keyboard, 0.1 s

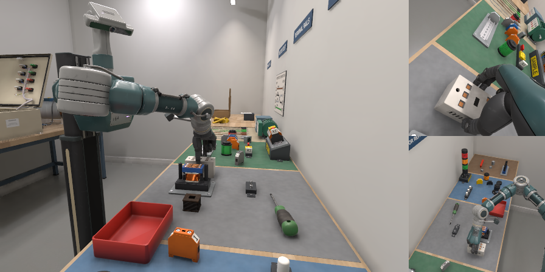R -14 246 808, 0 100 0, 17 0 99, 61, tips 15 9 124, 24 86 126, 6 84 125, -10 41 66, -22 39 59. Base. Camera 302, 0 19 98, 100 0 0

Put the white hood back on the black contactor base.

> x7 thumb 0 1 0 index 0 -2 0 middle 0 -2 0
